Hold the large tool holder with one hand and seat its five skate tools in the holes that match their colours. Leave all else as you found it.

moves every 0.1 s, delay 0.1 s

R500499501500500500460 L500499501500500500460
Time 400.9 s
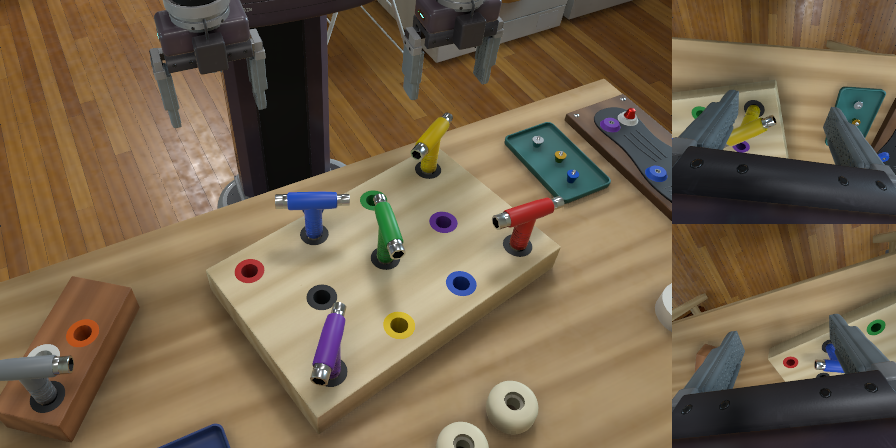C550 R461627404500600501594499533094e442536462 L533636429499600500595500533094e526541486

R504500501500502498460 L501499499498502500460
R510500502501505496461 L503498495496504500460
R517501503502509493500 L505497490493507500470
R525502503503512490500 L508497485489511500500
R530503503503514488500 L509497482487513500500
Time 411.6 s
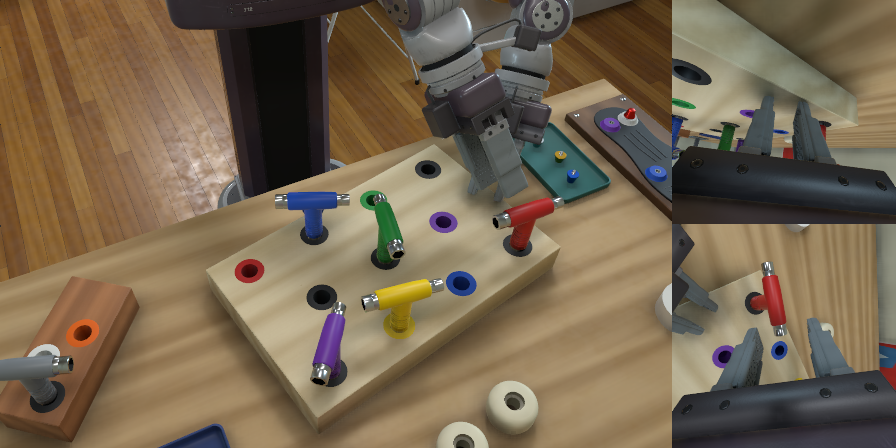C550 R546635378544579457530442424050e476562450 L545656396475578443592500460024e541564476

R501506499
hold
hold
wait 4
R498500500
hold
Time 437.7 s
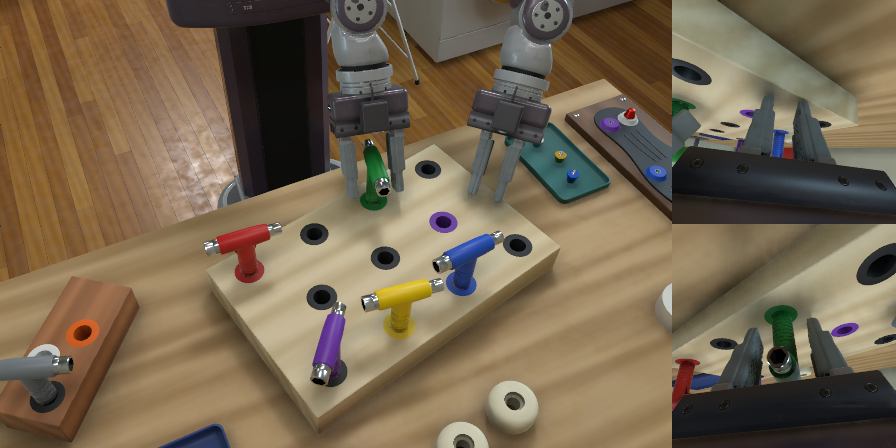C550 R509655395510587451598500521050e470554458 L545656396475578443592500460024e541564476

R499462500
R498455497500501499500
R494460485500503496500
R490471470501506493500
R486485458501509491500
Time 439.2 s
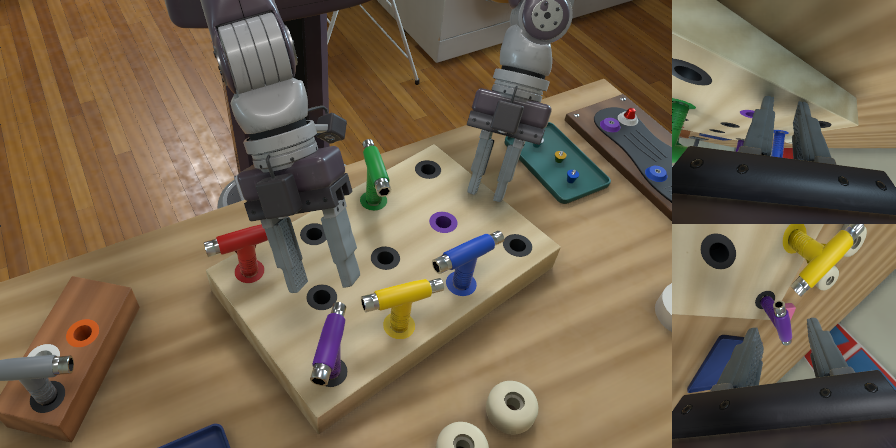C550 R494635342527580447589458483050e455563435 L545656396475578443592500460024e541564476

R500510491499503497500
R500506498
R500502500
hold
hold
R505510499
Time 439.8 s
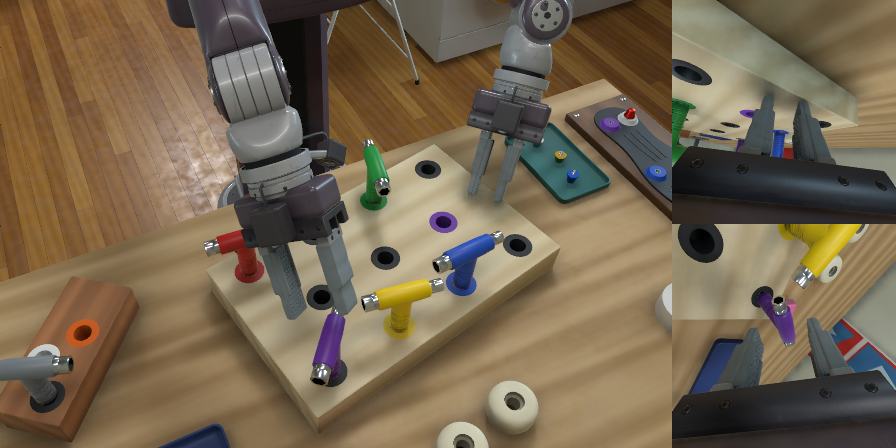C550 R494638339528579445587455480050e455569432 L545656396475578443592500460024e541564476

R510520498
R511521498
R508513499
R504506501
hold
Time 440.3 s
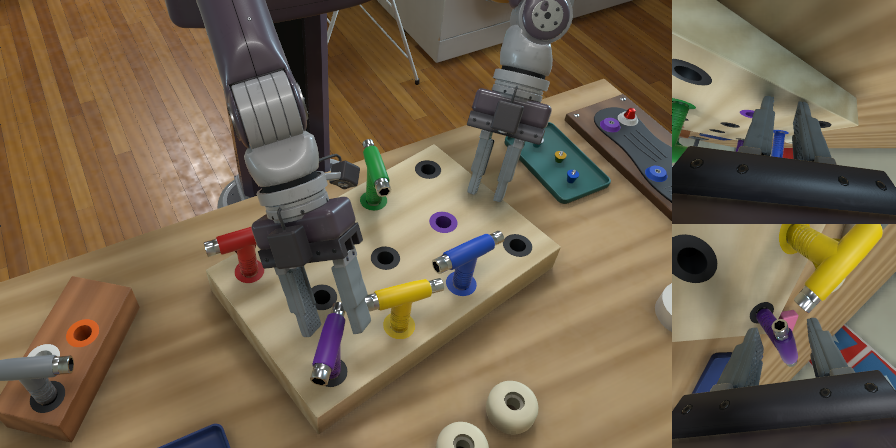C550 R498646337528579445587455480050e457575430 L545656396475578443592500460024e541564476

R499499501
R499499500500500500460
R499499500500500500460
R500499501500500500462
R500499501
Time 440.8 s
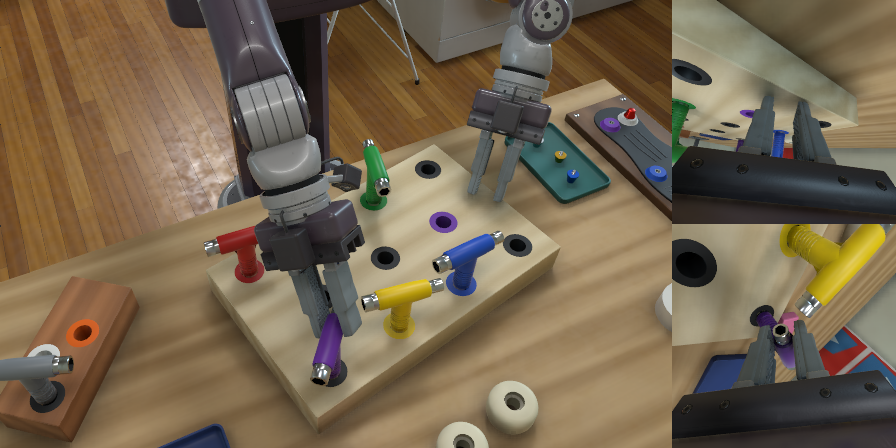C550 R498646338528579445587455480021e458575430 L545656396475578443592500460024e541564476

hold
hold
R499491501
R499481501
R499471501
R500465501
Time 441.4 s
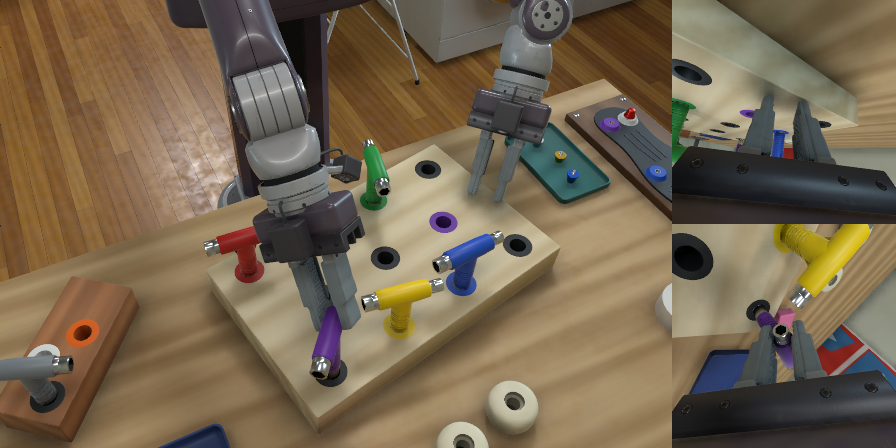C550 R498642338528579445587455480021e457573430 L545656396475578443592500460024e541564476

R500460502500498500500
R501457504500496500500
R504454509500494500500
R509454516500493500500
R517464528500492500500
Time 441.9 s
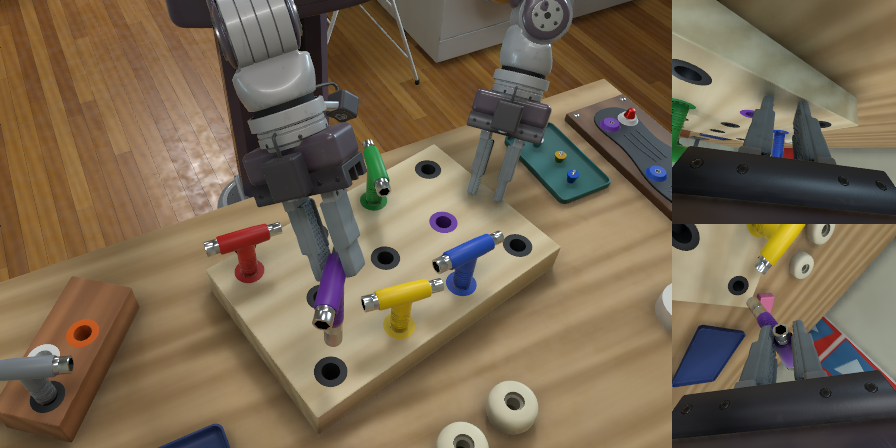C550 R499620340532579447588455486021e456565434 L545656396475578443592500460024e541564476

R524477538500491500500
R528489544500490500500
R529496546500490500500
R529500546501490500500
R530500546501490500500
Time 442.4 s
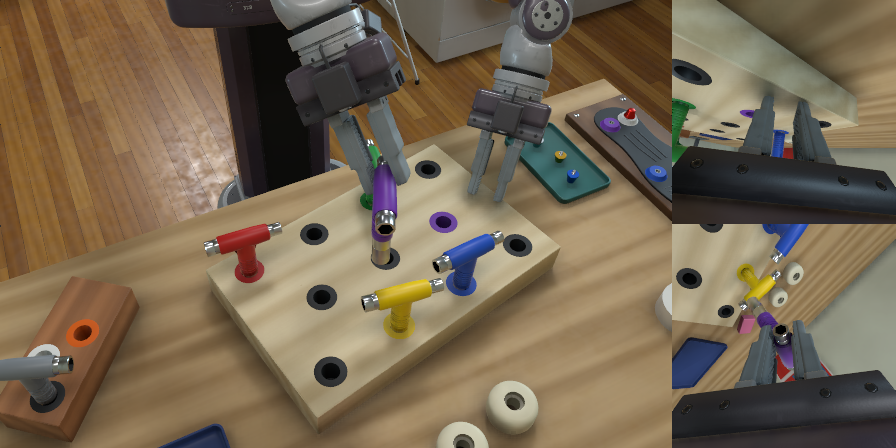C550 R512612360540578452589455500021e457550446 L545656396475578443592500460024e541564476

R530500546501490500500
R529501547500490500500
R528507545500490500500
R526516541501490500500
R521530532501491500500
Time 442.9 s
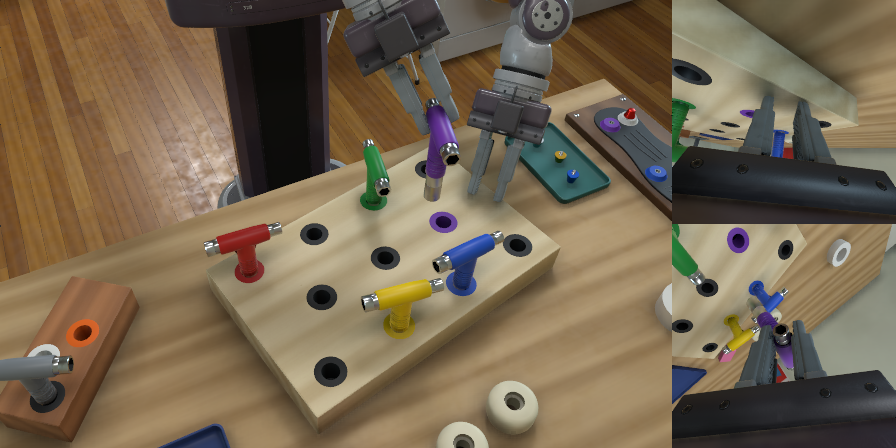C550 R527614384547579460588455515021e460543458 L545656396475578443592500460024e541564476

R514540523500492500500
R506541514500493500500
R502534507500495500500
R499524503500497500500
R499516501
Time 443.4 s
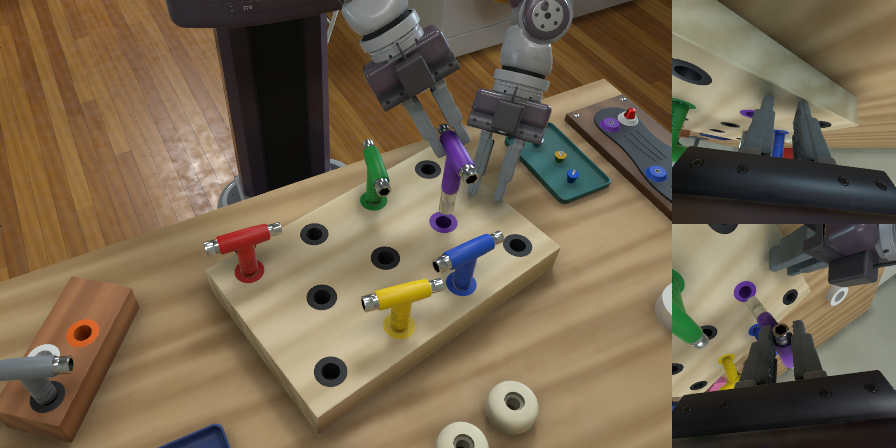C550 R532632392551579466586455525021e464548457 L545656396475578443592500460024e541564476

R499507501
hold
hold
hold
R499501500
R499503500500499499500
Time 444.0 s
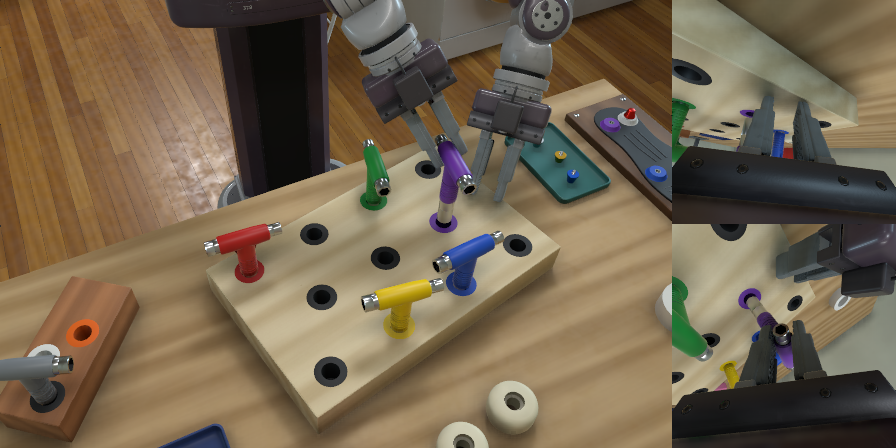C550 R532635392551579467586455526021e465550456 L545656396475578443592500460024e541564476

R499506500
R499508500
R499506501
hold
R500499501
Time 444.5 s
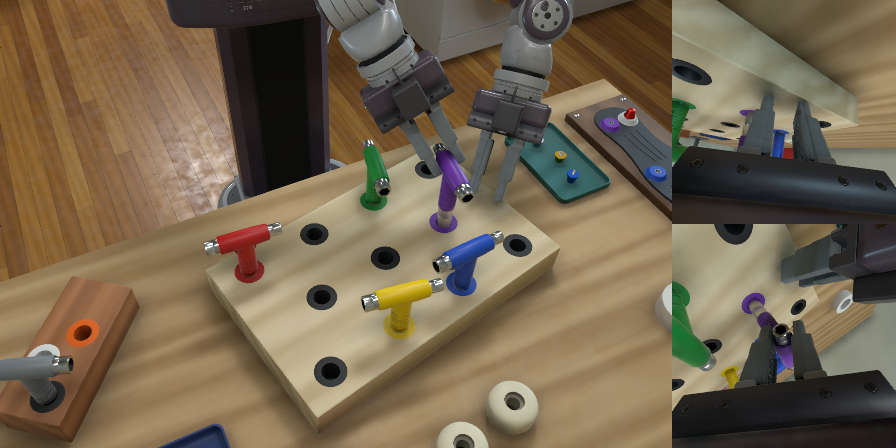C550 R532639392552579467585454526021e465552455 L545656396475578443592500460024e541564476

hold
R500500500
R500505500
R500511500500500500500
R500515501
R499514501
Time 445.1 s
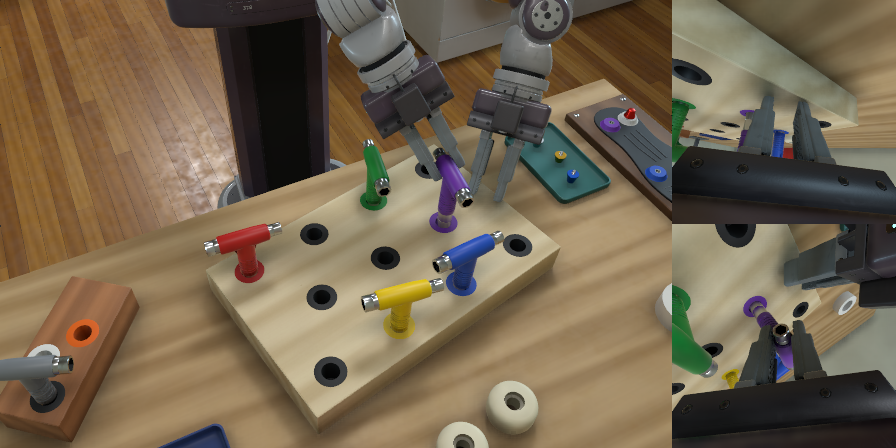C550 R532641392552579467585455526021e466554454 L545656396475578443592500460024e541564476

R499510501
R500506501500500500529
hold
R499501501
hold
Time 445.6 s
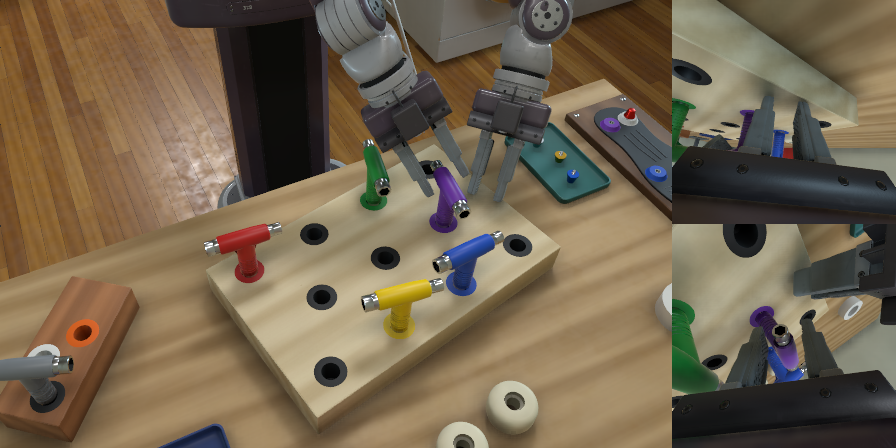C550 R532646392552579467585455526051e467557453 L545656396475578443592500460024e541564476

R499499500
hold
hold
R496492500 L501494504
R491483499 L502484508
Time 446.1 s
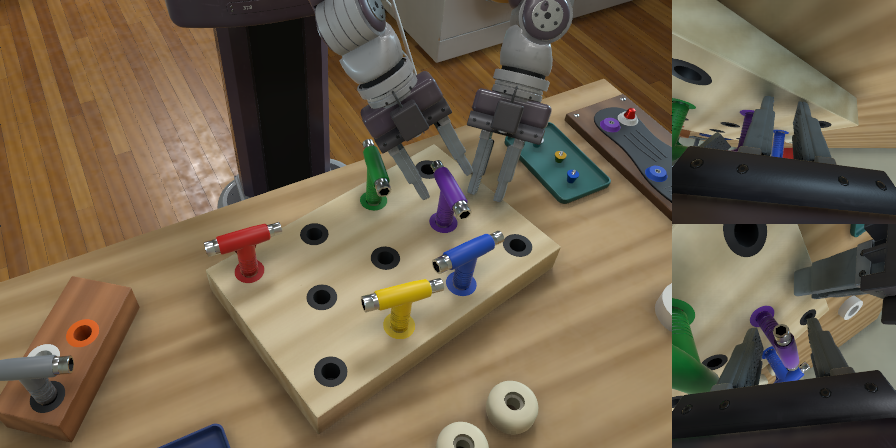C550 R532646392552579467585455526050e467557453 L545656396475578443592500460024e541564476

R485471500 L503469513
R480465504 L502461520
R478464511 L502460526
R478469518500500501530 L501463528500500500540
R481475519 L501468525501500500540
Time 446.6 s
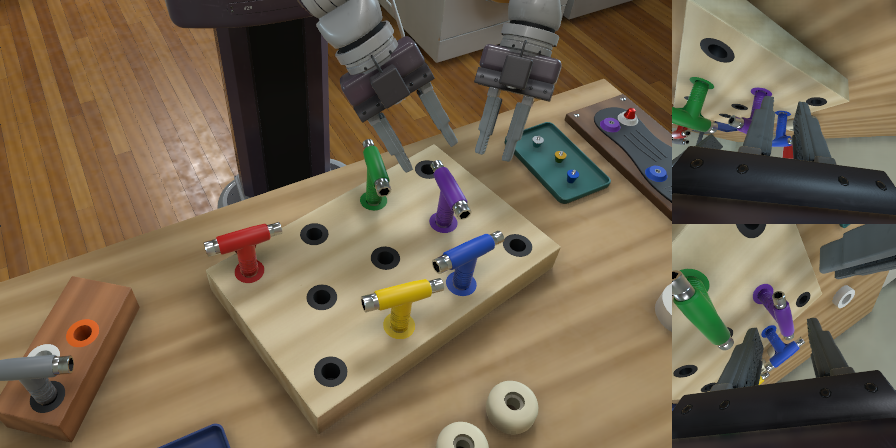C550 R524633393553578467585454527050e460547458 L546642404475578443592500460024e540553485

R485481516 L500475520501500501540
R489487511 L501483514501500500517
R492491508 L500489509
L499494505
hold
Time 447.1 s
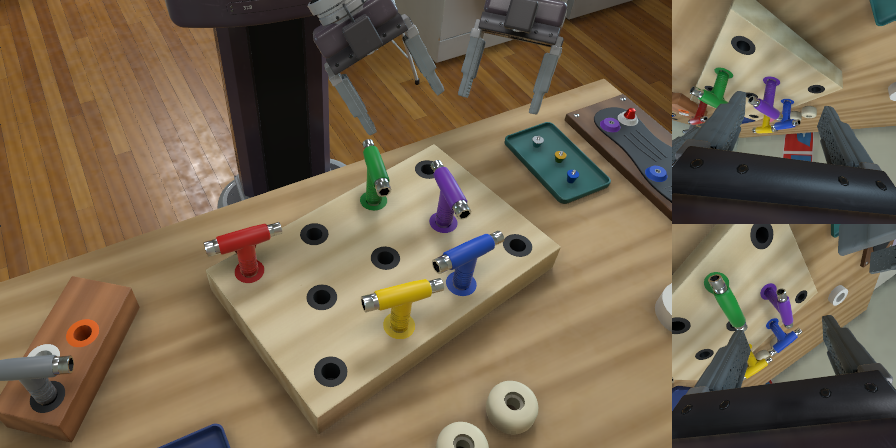C550 R517623400552579467585455526080e453539466 L547631413476578443592500461080e537544495

hold
hold
hold
hold
hold
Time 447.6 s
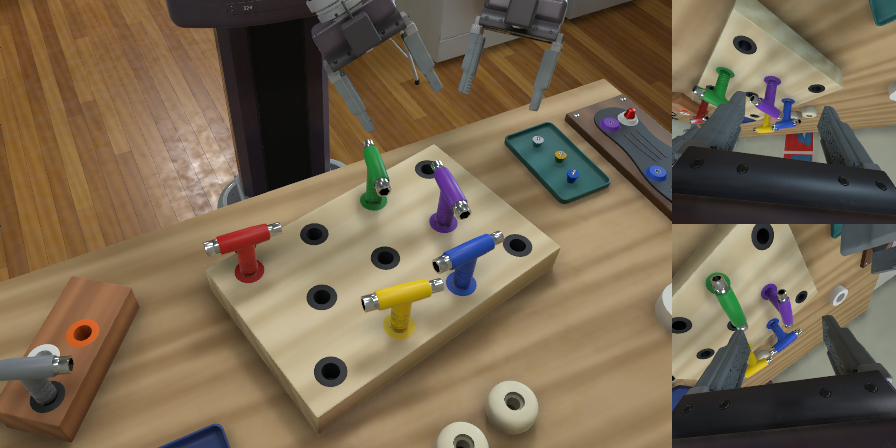C550 R517623400552579467585455526080e453539467 L547630413475579443592500461080e537544496

R499499501
hold
hold
hold
hold
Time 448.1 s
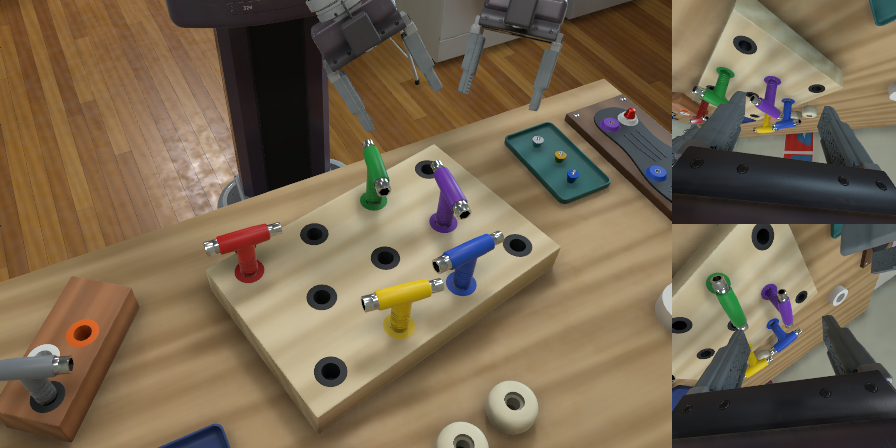C550 R517623400552579467585455526080e453539467 L547630413475579443592500461080e537544496

done
